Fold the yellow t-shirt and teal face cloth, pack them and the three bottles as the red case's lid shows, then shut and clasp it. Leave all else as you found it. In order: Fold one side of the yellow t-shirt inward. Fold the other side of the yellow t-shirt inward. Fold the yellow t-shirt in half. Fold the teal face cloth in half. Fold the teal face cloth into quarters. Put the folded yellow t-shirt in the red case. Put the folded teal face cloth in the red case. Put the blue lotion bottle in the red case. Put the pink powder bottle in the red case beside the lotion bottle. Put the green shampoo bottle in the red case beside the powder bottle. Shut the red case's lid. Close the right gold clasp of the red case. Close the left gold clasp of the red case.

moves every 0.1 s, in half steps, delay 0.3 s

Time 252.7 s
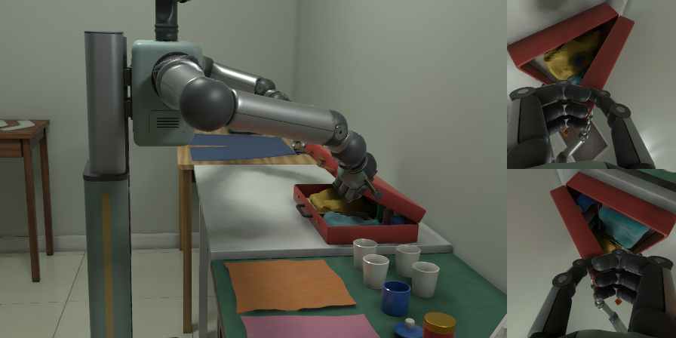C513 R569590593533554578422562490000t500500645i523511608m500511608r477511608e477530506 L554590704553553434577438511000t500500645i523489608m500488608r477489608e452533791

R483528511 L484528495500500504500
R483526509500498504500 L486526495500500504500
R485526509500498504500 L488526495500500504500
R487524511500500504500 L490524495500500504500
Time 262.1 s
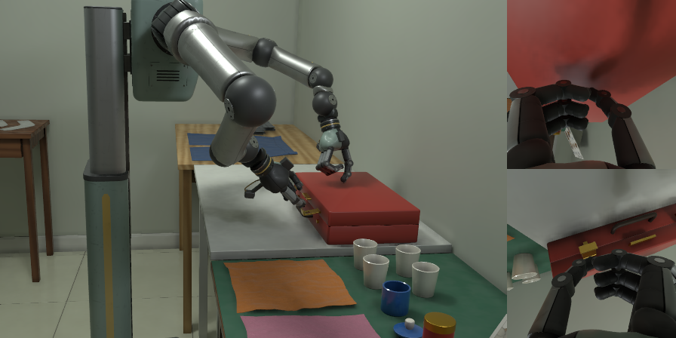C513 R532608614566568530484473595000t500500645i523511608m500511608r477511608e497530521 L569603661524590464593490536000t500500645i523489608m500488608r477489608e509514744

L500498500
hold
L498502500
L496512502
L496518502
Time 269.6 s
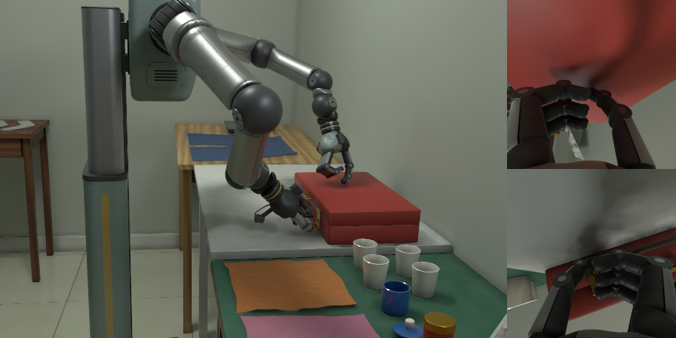C513 R540625615566569530484474595000t500501644i523511608m500511608r477511608e502535527 L569604661525590464593489536000t500501645i523489608m500488608r477489608e509516743

Rt500492505
Lt500506504
R524500505
Rt500492504 L496522502
Lt500505503
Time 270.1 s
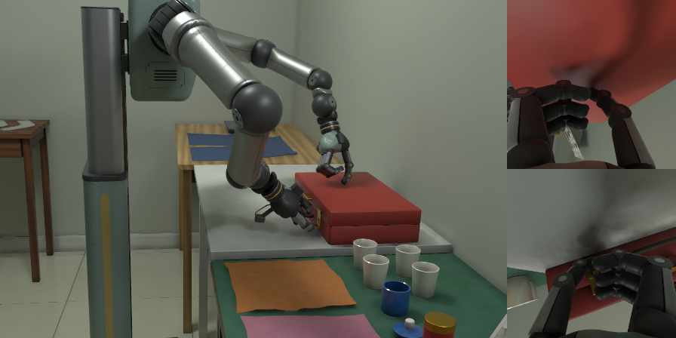C513 R540625615566569530484474595000t500501645i523511608m500511608r477511608e502535527 L569604661525590464593489536000t500501646i523489608m500488608r477489608e509516743

Rt500491504
R514498505
R498496502 Lt500504503
R478490505
R455480511 Lt500505503
R446468531t500502499
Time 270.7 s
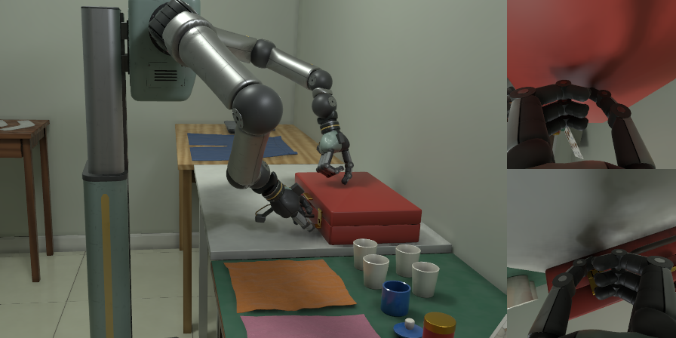C513 R540625615566569530484474595000t500499646i523511608m500511608r477511608e502536527 L570604661525590463593489536000t500501646i523489608m500488608r477489608e509516743

R453458553t500506497 L490518501
R470456570e516558557 Lt500507503
R481458579e508570569
R487462581t500503499e477586573
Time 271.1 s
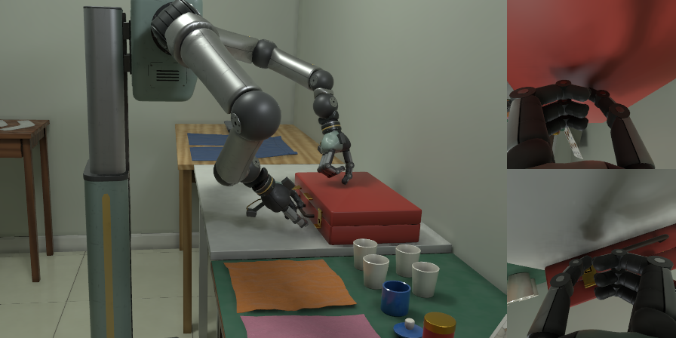C513 R533621618567568530484474595001t500493648i523511608m500511608r477511608e500539528 L570604661525590463593489536000t500499645i523489608m500488608r477489608e509516744

R487464583t500502499e453600581
R485468585e420610589
R487476583e382610593
R491484580e369594602
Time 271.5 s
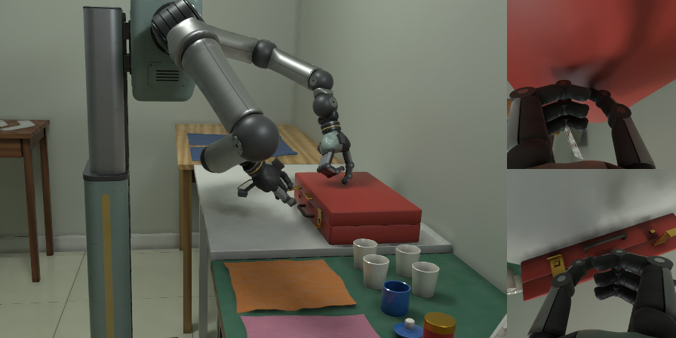C513 R528612634567568530484474595000t500499646i523511608m500511608r477511608e499554541 L570604661525590463593489536000t500500645i523489608m500488608r477489608e509516743

R493494582498502498500e389570609 Lt500505503
R495500584e411546609 L494520502
R497502582e426530600 Lt500504503
R498504568e439518580 Lt500504503
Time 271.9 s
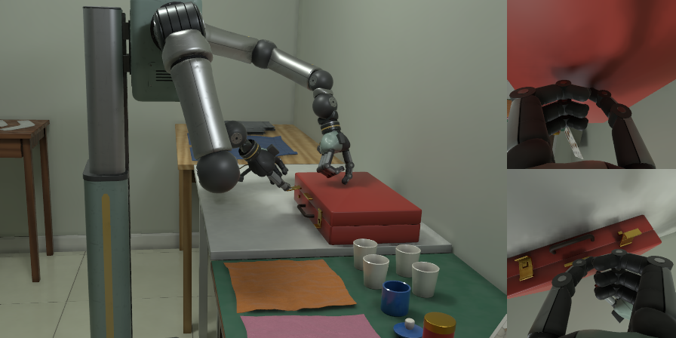C513 R525606652566569530484473595000t500500645i523511608m500511608r477511608e477577561 L570604661525590463593489536000t500501645i523489608m500488608r477489608e509516743

R499504550500498500500e452510559
R500502532e468504536 Lt500504503
hold
R498500502
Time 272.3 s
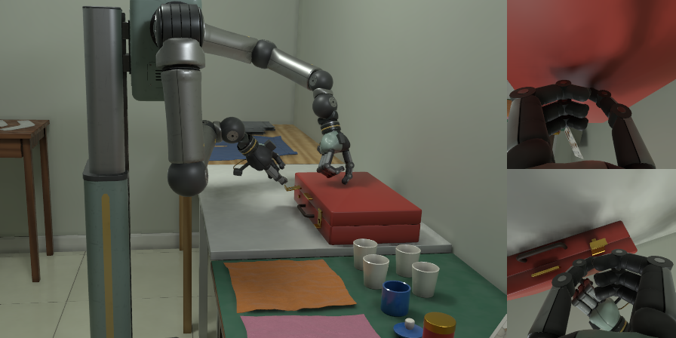C513 R524607669567568529485474595000t500500645i523511608m500511608r477511608e460584582 L570604661525590463593489536000t500500645i523489608m500488608r477489608e509516743

hold
Lt500504503
hold
hold
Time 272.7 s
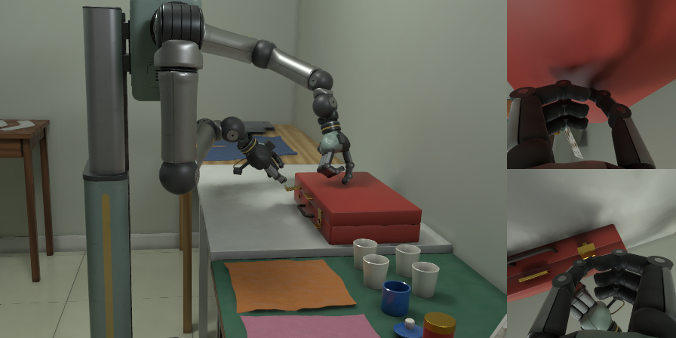C513 R524607674567568530485474595000t500500645i523511608m500511608r477511608e455585587 L570604661525590463593489536000t500500645i523489608m500488608r477489608e509516743

R502500498
hold
hold
R500500498
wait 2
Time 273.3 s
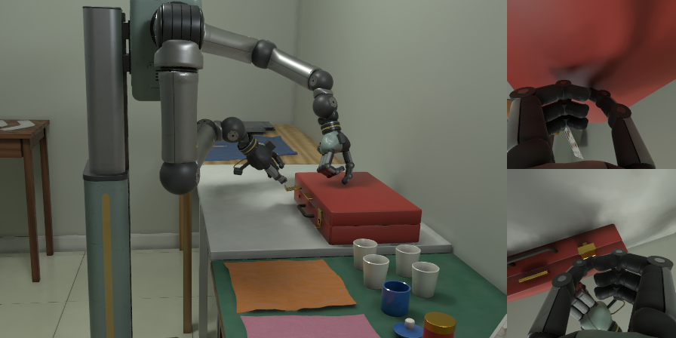C513 R524607673567568530484474595000t500500645i523511608m500511608r477511608e456585587 L570604661525590463593489536000t500500645i523489608m500488608r477489608e509516743

R502504498e494500500
R506512498e488500497
R502518498e484500495
R496518498e482500495
R496520498e487498491
R496522498e497498490
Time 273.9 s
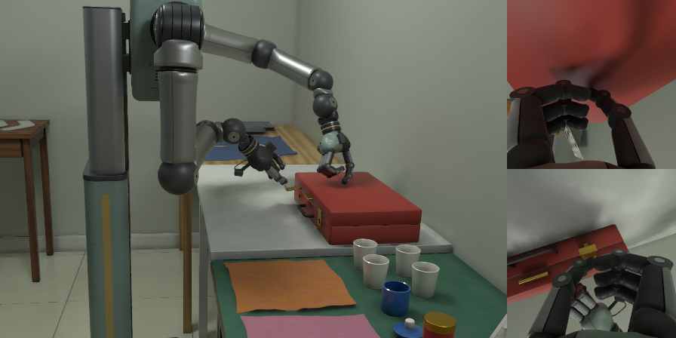C513 R525609673567568530484474595000t500500645i523511608m500511608r477511608e453585586 L570604661525590463593489536000t500500645i523489608m500488608r477489608e509516743

R500524498
R502524500
R504522500
R506522500
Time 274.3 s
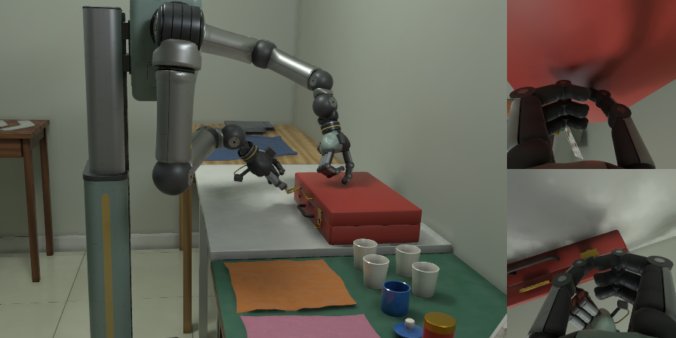C513 R525613673567568530485474595000t500500645i523511608m500511608r477511608e452584584 L570604661525590463593489536000t500500645i523489608m500488608r477489608e509516743

R510520499
R510518499
R512516501
R512516501
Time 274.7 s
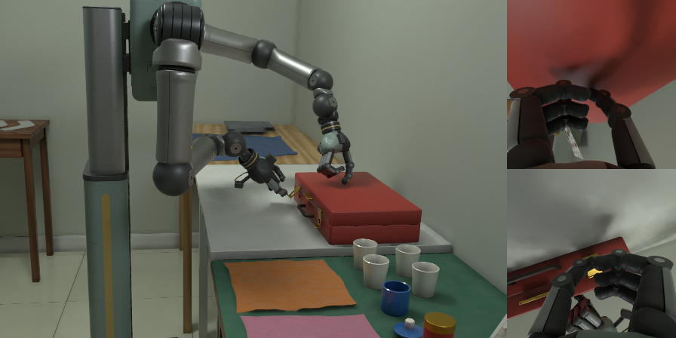C513 R525618673567568530485474595000t500500645i523511608m500511608r477511608e452584582 L570604661525590463593489536000t500500645i523489608m500488608r477489608e509516743

R514512501
R514510501
R512508501
R510506501
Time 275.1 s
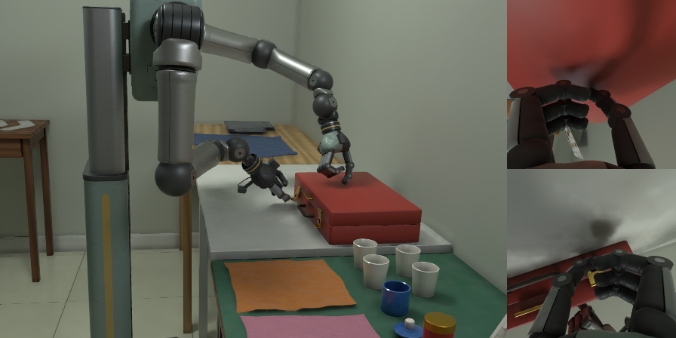C513 R528622674567568530485474595000t500500645i523511608m500511608r477511608e454584582 L570604661525590463593489536000t500500645i523489608m500488608r477489608e509516743

R508504500
R508504500
hold
Rt500499501
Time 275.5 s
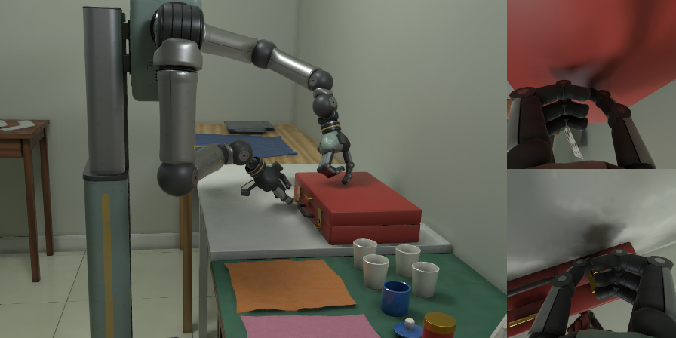C513 R531624674567568530485474595000t500500645i523511608m500511608r477511608e455584582 L570604661525590463593489536000t500500645i523489608m500488608r477489608e509516743

Rt500498501
hold
R506500500
R510500501t500497502 Lt500504502
R514500501
R516500501
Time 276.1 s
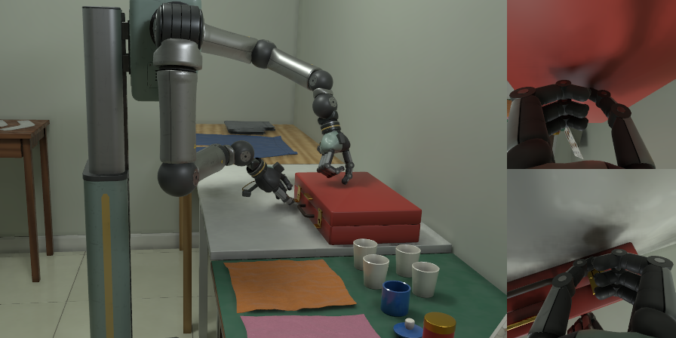C513 R531625674567568530484474595000t500501644i523511608m500511608r477511608e455584582 L570604661525590463593489536000t500500645i523489608m500488608r477489608e509516743

R514500501t500496502 Lt500503502
R516498503t500496503
R518498503t500495503
R518498503 L494522502t500502502
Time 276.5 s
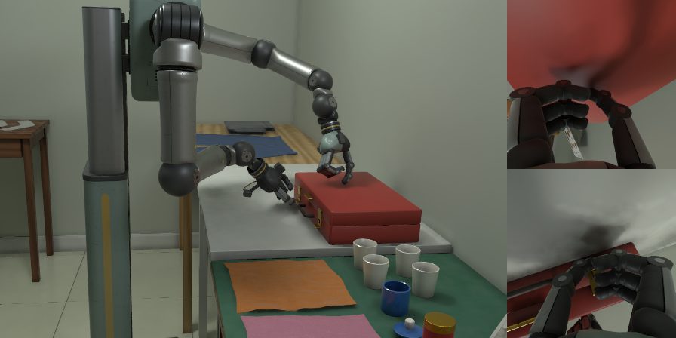C513 R532625674566569530484474595000t500502644i523511608m500511608r477511608e456584582 L570604661525590463593489536000t500500645i523489608m500488608r477489608e509516743

R520498503
Rt500494504
Lt500501502
R522498503t500493504
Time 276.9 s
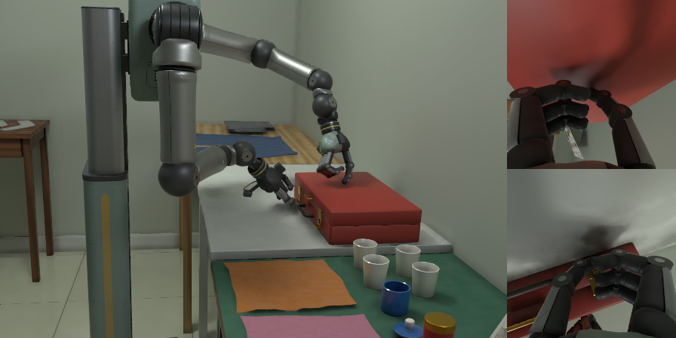C513 R532625674566569530484474595000t500502644i523511608m500511608r477511608e456584582 L570604661525590463593489536000t500501645i523489608m500488608r477489608e509516743

hold
Rt500493504
Rt500493505 L492522501502500504500
Rt500492505
Lt500500501
hold
Rt500491505e541496491
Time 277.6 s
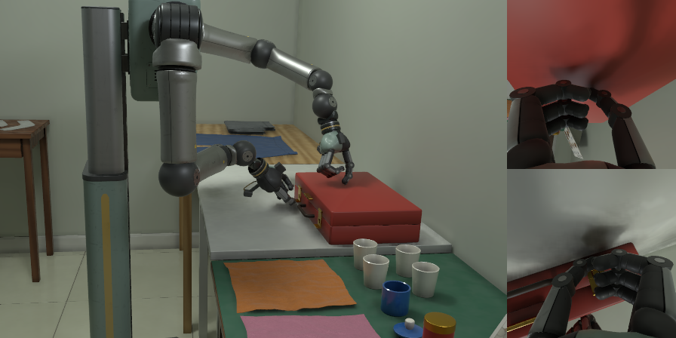C513 R532625674566569530484474595000t500501644i523511608m500511608r477511608e456584582 L570604661525590464592489536000t500501645i523489608m500488608r477489608e509516743

Re578492477
Re596486474 Lt500499501
R522498501e597482480
Re597476484
Rt500491504e593472488 Lt500499501
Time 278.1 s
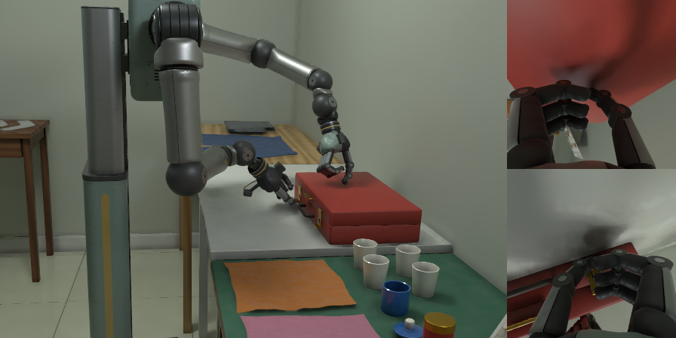C513 R532625674566569530484474595000t500501645i523511608m500511608r477511608e463584579 L570604661525590463592489536000t500501645i523489608m500488608r477489608e509516743

R524498501502502498500e589466493
Re584464497
Re582460501
R522498501e580458505
